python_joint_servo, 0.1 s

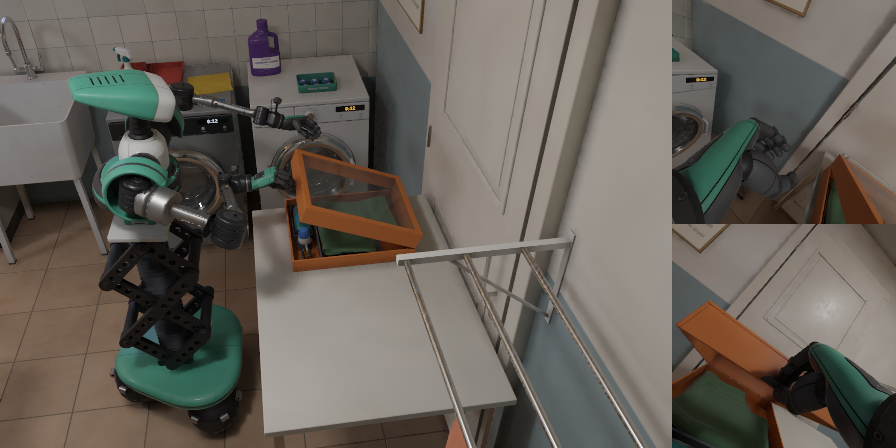R joints 79 26 -103 123 -21 -98 98, 486 24 231, 79 3 -61, 61 3 79, 4, tips 15 36 124, 20 55 125, 4 55 126, -12 54 122, -27 51 108. L joints 38 81 -44 109 23 -32 135, 598 365 231, 68 -54 -49, -62 -79 1, 31, tips 15 -24 124, 21 -70 126, 4 -70 126, -12 -70 121, -27 -72 109. Torso joints 285. Base. Camera 479 -1726 1418, 7 78 -62, 99 -10 -1
right.servo_j([1.387, 0.446, -1.797, 2.138, -0.363, -1.708, 1.716])
right.gripper.move(0.004)
right.move_thumb(0.015, 0.036, 0.124)
right.move_index(0.020, 0.055, 0.125)
right.move_middle(0.004, 0.055, 0.126)
right.move_ring(-0.012, 0.054, 0.122)
right.move_little(-0.027, 0.051, 0.108)
left.servo_j([0.657, 1.409, -0.760, 1.904, 0.408, -0.553, 2.354])
left.gripper.move(0.031)
left.move_thumb(0.015, -0.024, 0.124)
left.move_index(0.021, -0.070, 0.126)
left.move_middle(0.004, -0.070, 0.126)
left.move_ring(-0.012, -0.070, 0.121)
left.move_little(-0.027, -0.072, 0.109)
torso.move(0.285)
base.move(0.000, 0.000, 0.000)

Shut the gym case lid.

right.servo_j([1.360, 0.430, -1.854, 2.123, -0.434, -1.737, 1.758])
right.gripper.move(0.000)
right.move_thumb(0.017, 0.054, 0.118)
right.move_index(0.020, 0.048, 0.123)
right.move_middle(0.004, 0.050, 0.124)
right.move_ring(-0.012, 0.053, 0.122)
right.move_little(-0.028, 0.051, 0.108)
left.servo_j([0.653, 1.409, -0.760, 1.904, 0.402, -0.550, 2.360])
left.move_little(-0.028, -0.072, 0.109)
torso.move(0.286)
